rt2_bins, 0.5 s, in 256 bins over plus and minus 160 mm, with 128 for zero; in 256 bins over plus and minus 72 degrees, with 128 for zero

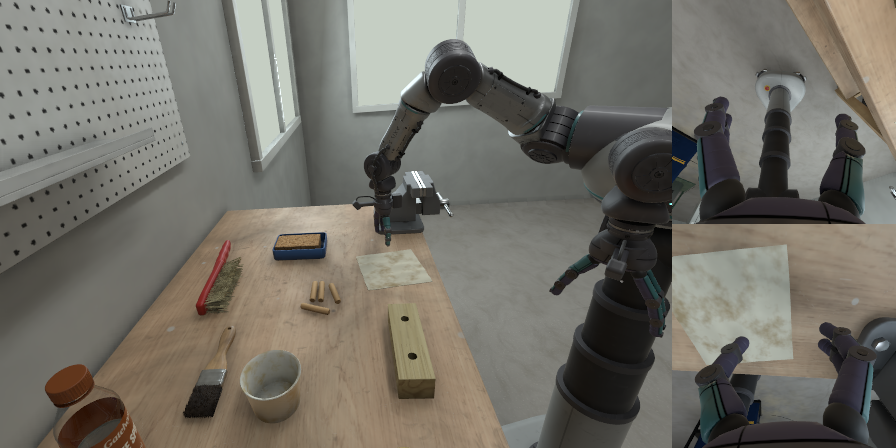R 212 -441 937, 0 0 -100, -58 -82 0, 58, tips 0 -35 96, 8 34 97, -8 34 96. L 326 -6 1035, 0 0 -100, 0 -100 0, 83, tips 0 50 96, 8 -49 97, -8 -49 97. Camera 764 32 1321, -59 -68 -43, -73 68 -7

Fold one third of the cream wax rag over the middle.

0 125 130 119 128 128 127 164 128 135 128 128 120 128 128 120 128 128 128 128 128 128 128 0 128 128 128 128 128 128 128 128 128
